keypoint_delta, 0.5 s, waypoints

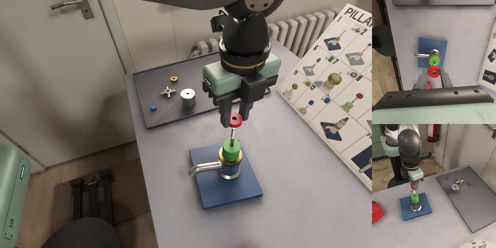R 67 307 271, -1 100 0, 92 0 39, 30. Base. Camera 530, -7 76 64, 100 9 0

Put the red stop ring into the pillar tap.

R501525499529500510473500487 B500500500
